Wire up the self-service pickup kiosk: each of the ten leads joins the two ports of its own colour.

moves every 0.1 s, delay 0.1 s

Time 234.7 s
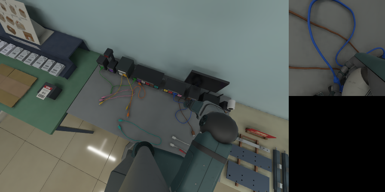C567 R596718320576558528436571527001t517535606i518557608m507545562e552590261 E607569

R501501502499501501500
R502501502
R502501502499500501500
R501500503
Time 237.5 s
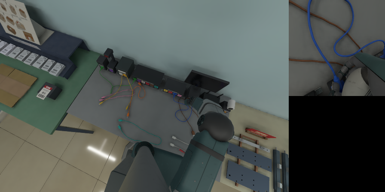C567 R598719325575560526434571526000t518536605i519556608m507545562e553594263 E607569

R504499508
R504499508
hold
hold
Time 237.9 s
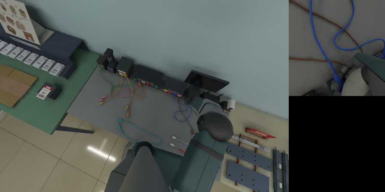C567 R599720326575560526434571526000t519536605i519556607m507545562e553595263 E607569

hold
hold
R503498503
R505499502500501500500
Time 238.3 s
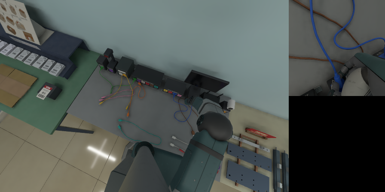C567 R599720326575560526434571526000t519537605i519555607m507545562e552595263 E607569

R506499502
R504498503
R500495505t501515491i503487492
R499495507501500500500
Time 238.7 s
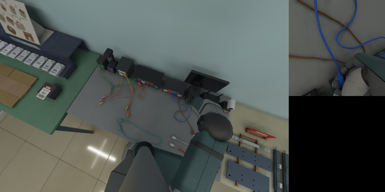C567 R600721326575560526434571526000t519540605i520551606m506545562e553596263 E607569

R499495507t501516490i503486491
Rt501517489i503486490
Rt501518488i503485489
R500495506
hold
R498495502
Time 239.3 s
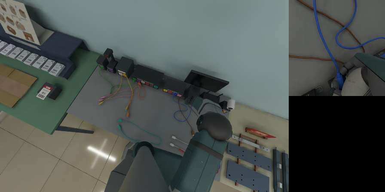C567 R599721326575560527434571525000t520540606i520549607m506545562e552596263 E607569

R497494499t501519488
Rt500513492i502492493m500500502
R498495501t499501497i500505498m500499507
R499495501t498491500i498514500m500499510
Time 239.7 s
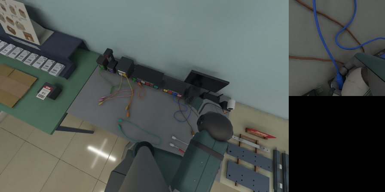C567 R599720325575560527434571526000t520539607i519550608m507545563e552595262 E607569

R498495501500500500500t497489501i498515500
R497494499t497491500i498512500m500500506
R497495498t498495499i499504500m500500504
R496494496500500500500t500500499i500499500m499500504
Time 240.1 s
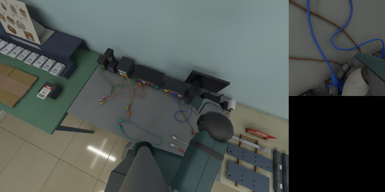C567 R598719325575560527434571526012t517528607i517566607m507544573e552594262 E607569

R493493494500499500500m500500501
R489490493
R487487492500499500500m500500499
R487487491500499500500
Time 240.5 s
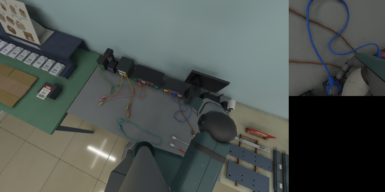C567 R594715323575560528434571525010t517529606i518564607m506543575e551590262 E607569

R487488491499498500500
R489489492
R492490494500499500500
R495495496
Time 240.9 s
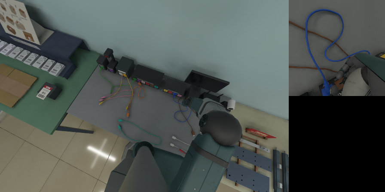C567 R590710320574560529434571523010t517529606i518564607m506543575e548582261 E607569

hold
R500500500
hold
hold
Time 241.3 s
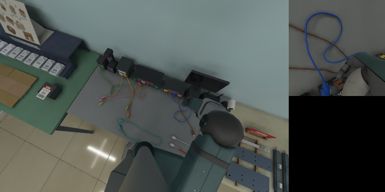C567 R589709320574560530434571523010t517529606i518564607m506543575e548581260 E607569

B494500501
B485500504
B472500506
B462500509
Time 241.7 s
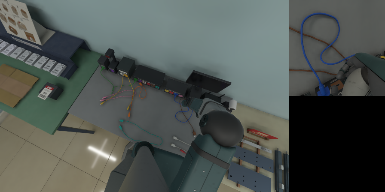C567 R588710320574560530433571523010t517529606i518564607m506543575e548581260 E607569

B452500511
B444499514
B437499515
B432499515
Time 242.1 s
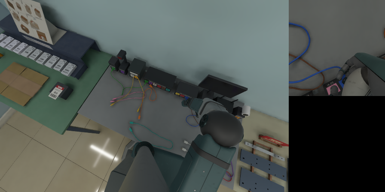C567 R588710320574560530433571523010t517529606i518564607m506543575e551581259 E607569

B429499514
B430499516
B431499515
B434499515
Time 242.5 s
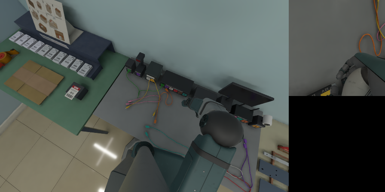C567 R589709320574560530434571523010t517529606i518564607m506543575e552581259 E607569

B439499513
B446499512
B454499510
B464500507
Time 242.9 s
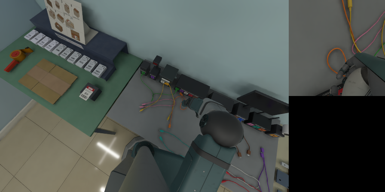C567 R589709320575560529434571523010t517529606i518564607m506543575e551581259 E607569

B475500504
B488500502
B497500507
B501500517
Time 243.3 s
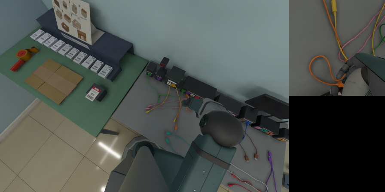C567 R589709319575560529434571523010t517529606i518564607m506543575e549581260 E607569

B501500533
B500500549
R498500501 B500500561
B500500569
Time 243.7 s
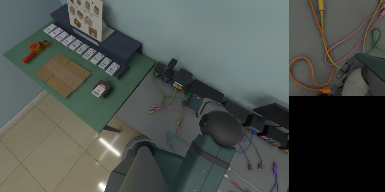C567 R589709320574560530434571523010t517529606i518564607m506543575e549581259 E607569

R499500500 B501500574
B501500574
B501500570
B500500562
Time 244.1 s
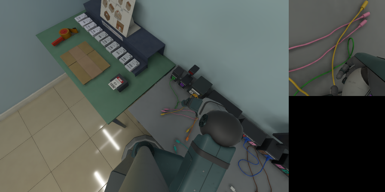C567 R588710320574560530433571523010t517529606i518564607m506543575e549581259 E607569

B500500551
R500499499 B500500535
R501499499 B500500519
hold
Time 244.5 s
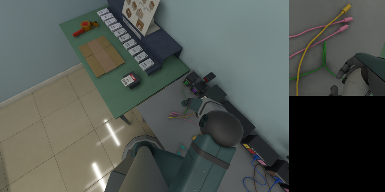C567 R589709320574560530434571523010t517529606i518564607m506543575e548581260 E607569

R501500499
hold
hold
hold
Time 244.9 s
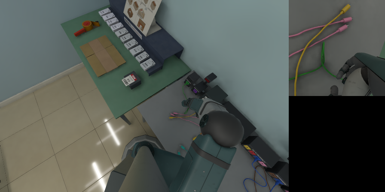C567 R589709319574560530434571523010t517529606i518564607m506543575e548581260 E607569

E498500
E485500
E462500
E431500
E400500
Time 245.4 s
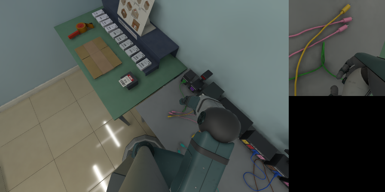C567 R582709327572560535432571518010t517529606i518564607m506543575e546581264 E602569

E373500
E351500
E336500
E328500
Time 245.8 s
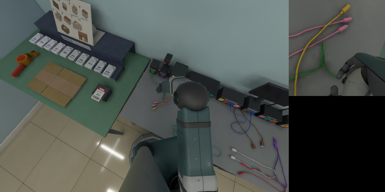C567 R527709358545560566432571482010t517529606i518564607m506543575e527581286 E572569

E329500
E339500
E355500
E378500
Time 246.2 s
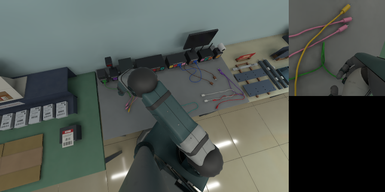C567 R443709351491560580460571442010t517529606i518564607m506543575e490581296 E532569

E407500
E441500
hold
hold
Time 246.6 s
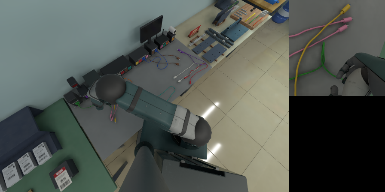C567 R405709324462560571484571431010t517529606i518564607m506543575e469581290 E510569

hold
hold
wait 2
R503498498495509499500t500498500i500503500
R505496495490519498500
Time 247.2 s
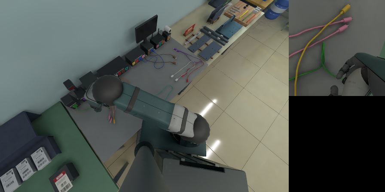C567 R403709321460560570486571431010t517529606i518564607m506543575e468581289 E509569

R505494494488524497500
R505494494488525496500
R505494494489525496500
R505495494490525496500
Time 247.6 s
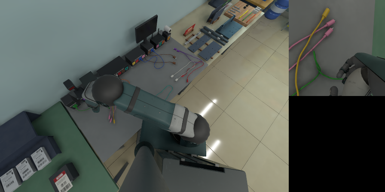C567 R406708319484571568467561428013t517528606i518567608m506543575e468579289 E509569

R506495493490526496500
R506495494491526496500
R506495494491527495500
R506496494492527495500
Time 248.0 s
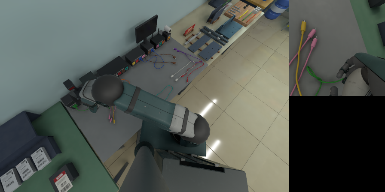C567 R410706316512580558445554436013t517528606i518567608m506543575e468578288 E509569

R506496493493528495500
R506496494493528495500
R507497494494528494500
R507497494495528494500
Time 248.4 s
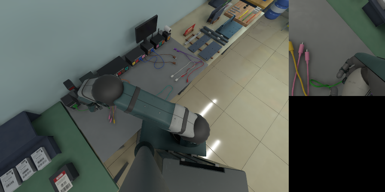C567 R413705313537584539427553456013t517528606i518567608m506543575e468579289 E509569

R506498494495528494500
R506498494496528494500
R507499493497528494500
R507498493497529494500
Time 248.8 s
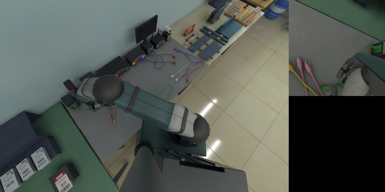C567 R416704310555582515420557483013t517528606i518567608m506543575e468581290 E509569

R507499493498529493500
R507499494498529493500
R507499494499528493500
R507499493500527492500
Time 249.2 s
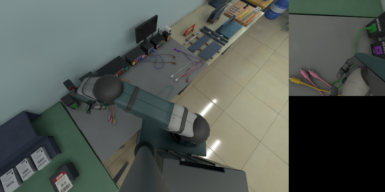C567 R419703306563576487425565513013t517528606i518567608m506543575e468582291 E509569

R506499494500524493500
R505500495501520494500
R504500497501512497500
R502500498500506498500
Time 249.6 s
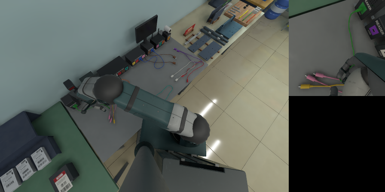C567 R422703303563571467438570535013t517528606i518567608m506543575e467583291 E509569

R503500497501511496500
R505500495502520494500
R507500494503525492500
R508500493503527491500
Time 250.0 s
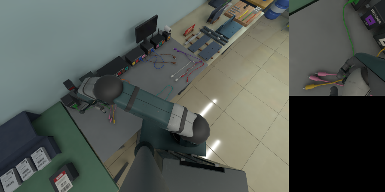C567 R423703301559567455452573548013t517528606i518567608m506543575e467583291 E509569

R508501492504527490500
R507501492505527490500
R507502492506527490500
R507502492506526490500
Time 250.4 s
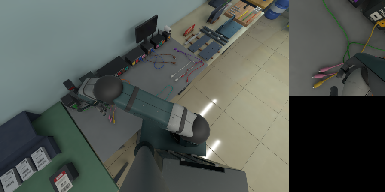C567 R426703297547563438484575565013t517528606i518567608m506543575e467584291 E509569

R507502492507526489500
R507502492508526489500
R507503491509525489500
R507503491509524489500
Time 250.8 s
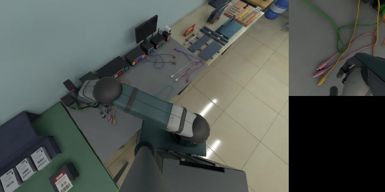C567 R428704294531564430521567571013t517528606i518567608m506543575e466584290 E509569

R507503491510524488500
R507504492511524488500
R506505492511521489500
R505504493510517491500
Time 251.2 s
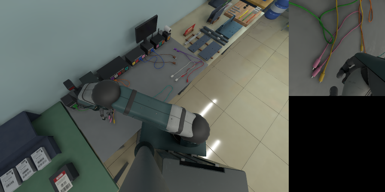C567 R430705290518570431555551566013t517528606i518567608m506543575e465586288 E509569

R503502496506510495500
R502501498503505497500
R503503497505508495500
R505505494510515492500
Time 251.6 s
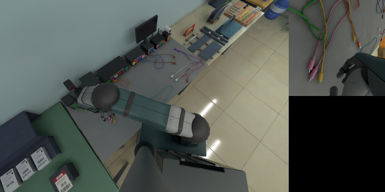C567 R431707288513575435570539560013t517528606i518567608m506543575e464588286 E509569

R506507492513519490500
R506507492515520488500
R506509492516519488500
R506511492515518489500
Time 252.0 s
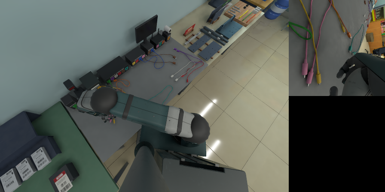C567 R433710286509584446587520546013t517528606i518567608m506543575e462591284 E509569

R505512494512513492500
R504514496509509494500
R502514498
R500511500502502499500
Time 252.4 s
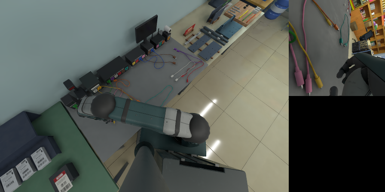C567 R435715284511591460596501529013t517528606i518567608m506543575e460598281 E509569

R500506501
R501502500500500500500
R501500500
hold
